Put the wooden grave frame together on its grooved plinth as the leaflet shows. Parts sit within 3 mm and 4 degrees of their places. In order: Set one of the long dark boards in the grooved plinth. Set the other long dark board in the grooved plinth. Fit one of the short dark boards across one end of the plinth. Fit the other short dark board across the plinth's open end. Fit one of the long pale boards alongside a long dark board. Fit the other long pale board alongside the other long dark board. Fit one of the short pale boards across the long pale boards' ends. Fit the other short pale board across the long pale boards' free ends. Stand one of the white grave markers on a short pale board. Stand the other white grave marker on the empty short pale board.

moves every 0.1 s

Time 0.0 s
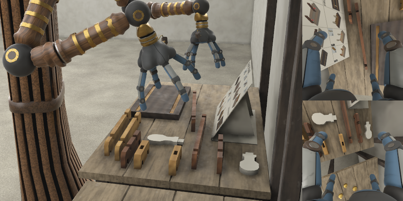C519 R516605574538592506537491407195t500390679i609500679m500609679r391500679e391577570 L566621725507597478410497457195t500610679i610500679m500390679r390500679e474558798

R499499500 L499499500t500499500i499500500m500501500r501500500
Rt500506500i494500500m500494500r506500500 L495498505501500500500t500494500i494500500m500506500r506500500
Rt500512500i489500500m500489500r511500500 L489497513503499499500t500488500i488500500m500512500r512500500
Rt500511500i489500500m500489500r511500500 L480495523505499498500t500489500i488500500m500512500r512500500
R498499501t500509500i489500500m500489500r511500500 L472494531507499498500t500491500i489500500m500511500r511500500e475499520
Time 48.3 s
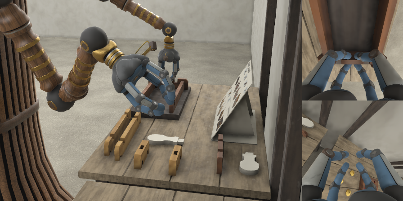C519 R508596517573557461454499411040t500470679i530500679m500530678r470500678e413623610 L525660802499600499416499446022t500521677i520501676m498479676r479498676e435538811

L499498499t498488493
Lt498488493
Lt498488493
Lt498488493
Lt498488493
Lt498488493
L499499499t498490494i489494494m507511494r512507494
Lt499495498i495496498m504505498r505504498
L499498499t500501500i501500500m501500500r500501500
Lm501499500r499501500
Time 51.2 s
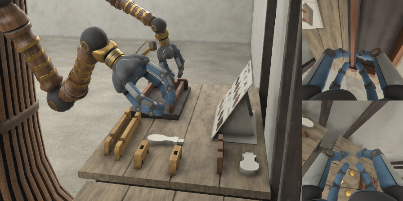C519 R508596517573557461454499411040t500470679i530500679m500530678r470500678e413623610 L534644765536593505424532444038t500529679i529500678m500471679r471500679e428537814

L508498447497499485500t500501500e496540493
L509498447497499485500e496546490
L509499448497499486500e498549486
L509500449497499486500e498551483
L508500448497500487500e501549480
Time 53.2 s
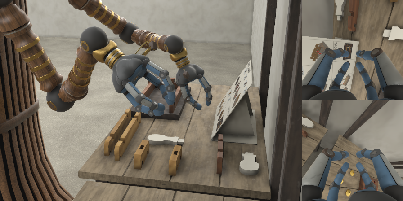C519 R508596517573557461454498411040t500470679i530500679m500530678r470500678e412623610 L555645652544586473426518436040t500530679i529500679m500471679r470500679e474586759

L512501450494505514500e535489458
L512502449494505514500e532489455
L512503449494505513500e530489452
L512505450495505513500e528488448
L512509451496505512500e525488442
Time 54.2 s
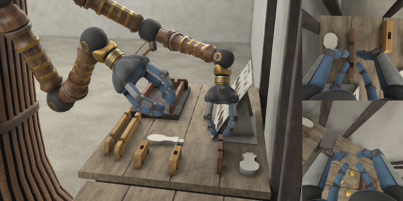C519 R508596516573557461454499411040t500470679i530500679m500530678r470500678e412623610 L565655598492591459419470450040t500530679i529500679m500471679r470500679e498574701

L501509496
hold
hold
hold
hold
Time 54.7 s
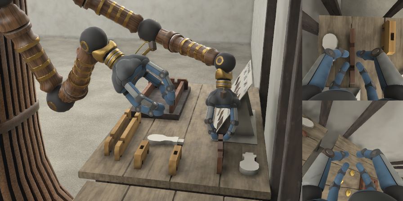C519 R508596516573557461454499411040t500470679i530500679m500530678r470500678e412623610 L566657596492591458419470450040t500530679i529500679m500471679r470500679e497574698

hold
hold
L499499502
hold
hold
hold
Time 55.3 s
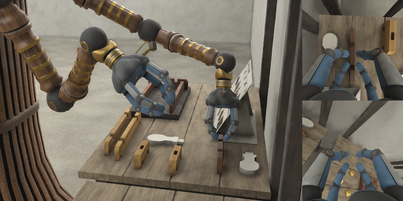C519 R508596516573557461454499411040t500470679i530500679m500530678r470500678e412623610 L566657597492591458419470450040t500530679i529500679m500471679r470500679e497574698

L499505498
L499512496
L498516496
L498516496
L498514497
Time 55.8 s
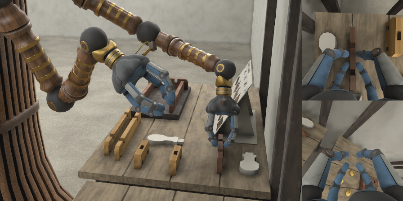C519 R508596516573557461454499411040t500470679i530500679m500530678r470500678e413623610 L566665595492591458419470450040t500530679i529500679m500471679r470500679e496575693

L497511498t500497500i498500500m500503500r503500500
L498506499t500492500i492500500m500508500r509500500
L499502500t500488500i489500500m500512500r512500500
Lt500492500i491500500m500508500r509500500
Lt500497497i495500496m500506496r505500496
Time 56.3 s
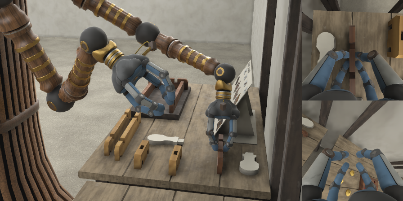C519 R508596516573557461454499411040t500470679i530500679m500530678r470500678e412623610 L565668594492591458419470450027t500523681i524499680m501477681r477501681e495576691

Lt500493494i489502492m498512491r511499492
Lt500489491i483502488m498518487r517498488
Li484503491m498516491r516497491
Li485505492m497514493r514495492
L498497501i486507493m495513493r513494493
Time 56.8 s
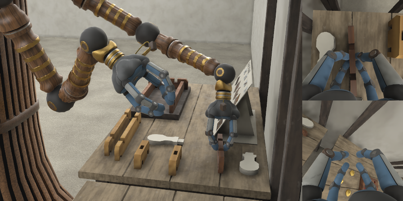C519 R508596516573557461454499411040t500470679i530500679m500530678r470500678e413623610 L565668594492591459419470450021t500521677i521497676m503480676r480503676e495577690

Lr513493492
L498498501i486508492
hold
Li486509492m494513493r513492493
hold
L498493501500501500500i486510492m493513493r513491493
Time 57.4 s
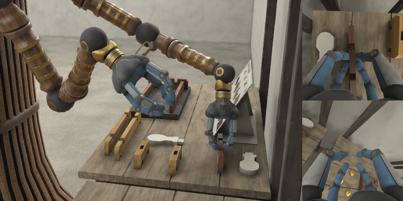C519 R508596516573557461454499411040t500470679i530500679m500530678r470500678e412623610 L565668594492591459419470450022t500521677i521497676m503480676r480503676e495577691

L496483503
L491473510500504500500i486511492m492513493r513490493
L482467520500510500500e505495532
L475464527500514500500i486512492e504494538
L472464532500516501500e502495538
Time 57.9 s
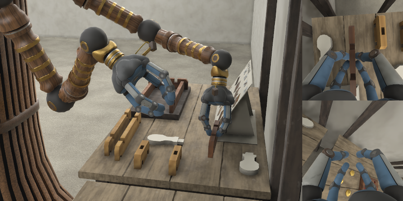C519 R508596516573557461454499411040t500470679i530500679m500530678r470500678e412623610 L558654602488591460412471461022t500521677i521498676m503480676r480503676e497575707

L471467534500518501500i486513492m491513493r513489493e500496535
L471471537500519501500e498496533
L472475540500519502500e497495531
L473481543500519502500t501490495m490513493r514488492e496496530
L474486545500520502500e494497529
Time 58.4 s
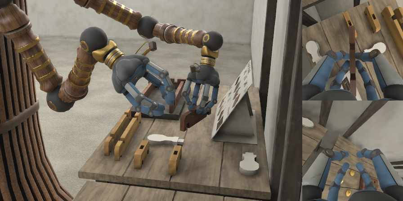C519 R508596516573557461454499411040t500470679i530500679m500530678r470500678e412623610 L543639623475591466404471493022t500522677i521498676m503480676r480502676e495574729

L475490547500520501500e493497529
L476493548501519501500t501490495m489513492r514487492e492497528
L477496549501519502500e492497526
L477497549501520502500e491496526
L477497549501520501500e490496526
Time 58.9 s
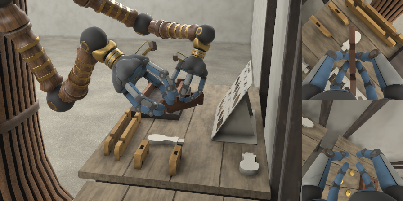C519 R508596517573557461454499411040t500470679i530500679m500530678r470500678e413623610 L531636651465591478408471527022t500522677i521498676m502480676r480502677e489573747

L477497549501519501500t501490495m488513493e489494527
L477498550501519501500e488494527
L478498550501519501500e490485529
L478498549500519501500t501490494m487514492e492476531
L478498549500519501500e490477530
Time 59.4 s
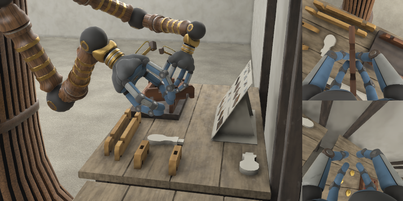C519 R508596517573557461454499411040t500470679i530500679m500530678r470500678e412623610 L520636679460591491424472558022t500521677i521498676m502480676r480502677e482567766

L477499550501518501500e491472530
L478500550501518501500t501490495e489473529
L479502550501518501500t501490495e484482526
L480508546501516501500t501490495e482491522
L483515541501512501500t501490495e482498518
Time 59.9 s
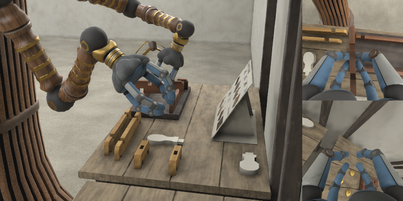C519 R508596517573557461454499411040t500470679i530500679m500530678r470500678e413623610 L509638708459591506447471579022t500521677i521498676m502480676r480502677e473557783

L488518530500508501500t501490494e486503511
L494518516500504500500t501490494e494504503
L498513505501502500500t501490494e500504498
Lt501490495
Lt501490495
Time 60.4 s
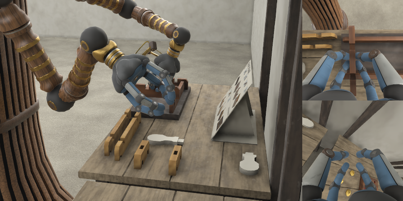C519 R508596517573557461454499411040t500470679i530500679m500530678r470500678e413623610 L507646717459591509454470583022t500521677i521498676m502480676r480502677e468558786

Lt501490495
L498499500t501490494
Lt501490494
Lt501490494
L499500498t502490495
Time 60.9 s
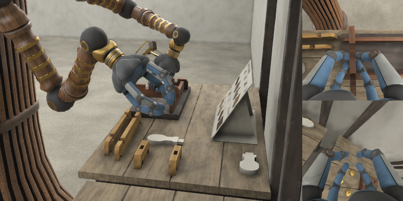C519 R508596517573557461454499411040t500470679i530500679m500530678r470500678e413623610 L506646717459591509453470583022t500521677i521498676m502480676r480502677e468558787

Lt502490495
Lt502490495
Lt502489494
Lt502490494
L499499499t502490494
L499500499t502490494
L498501499500501500500t502490495
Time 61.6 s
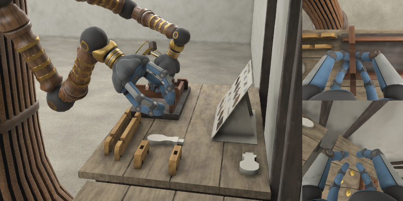C519 R508596517573557461454499411040t500470679i530500679m500530678r470500678e413623610 L506647716459591510454470583022t500521677i521498676m502480676r480502677e468559786

L498502499499502500500t502490495
L498502499t502490495
L499503499t502489494
L499503499t502489494
L499503499t502489494
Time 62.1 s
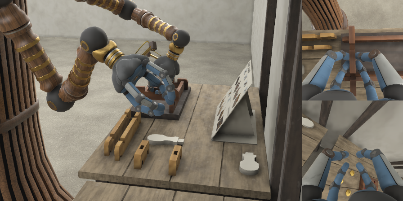C519 R508596517573557461454499411040t500470679i530500679m500530678r470500678e413623610 L506649716459591509455471584022t500521677i521498676m502480676r480502677e468560786

L499504499t502489494
L499504499t502489494
L499504499t502489494
L499504499t502489494
L498504499t502489494
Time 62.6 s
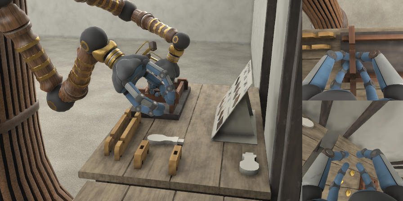C519 R508596517573557461454499411040t500470679i530500679m500530678r470500678e413623610 L506652716459591509455471584022t500521677i521498676m502480676r480502677e468561785

L498504499t502489494
L499504500t502489494
L499503500t502489494
L499503499t502489494
L499504499t502489494
